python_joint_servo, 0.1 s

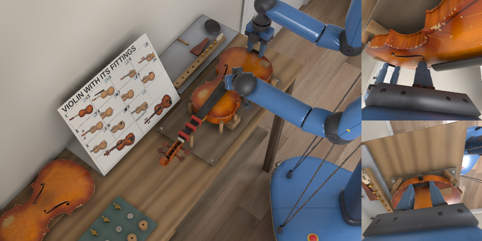R joints 26 -8 113 4 -104 -79, 361 -336 943, 4 5 -100, -81 59 0, 39. L joints -35 12 80 36 -62 -55, 455 -193 956, 11 -71 -70, 99 15 0, 0. Torso joints 820. Base. Camera 614 979 2378, 2 -57 -82, -100 0 -2
right.servo_j([0.451, -0.138, 1.966, 0.064, -1.815, -1.379])
right.gripper.move(0.039)
left.servo_j([-0.619, 0.216, 1.389, 0.625, -1.074, -0.956])
left.gripper.move(0.000)
torso.move(0.820)
base.move(0.000, 0.000, 0.000)

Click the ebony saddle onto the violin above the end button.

right.servo_j([0.446, -0.126, 1.990, 0.053, -1.858, -1.375])
left.servo_j([-0.621, 0.221, 1.364, 0.619, -1.071, -0.958])
